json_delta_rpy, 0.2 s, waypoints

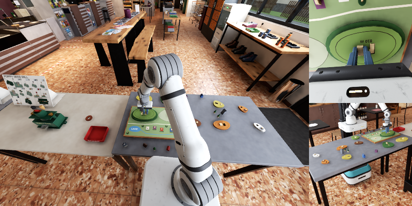R 511 275 55, 0 0 -100, -3 100 0, 15. Base. Camera 2 157 746, 67 6 -74, 9 -100 0

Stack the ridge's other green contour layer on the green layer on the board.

{"arm": {"position": {"x": -0.1, "y": 0.1, "z": -0.7}, "rotation": {"roll": -0.1, "pitch": -0.1, "yaw": -0.3}, "grip": 0.23}, "base": {"forward": 0.5, "left": 0.0, "turn_left": 0.0}}
